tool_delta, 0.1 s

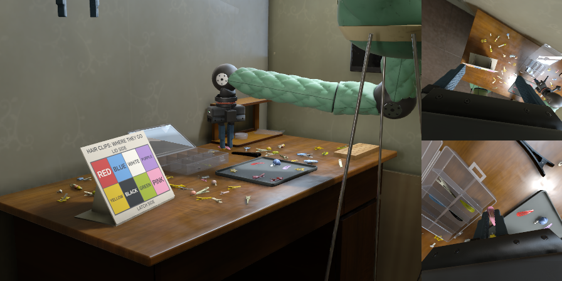R 47 383 1780, 0 100 1, 93 0 36, 14. L -327 -20 1470, 0 100 0, 46 0 89, 110. Base. Camera 450, 0 20 98, 100 0 0

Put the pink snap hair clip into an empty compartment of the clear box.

R516490498500500472498 L500500500500500500500 B500500500
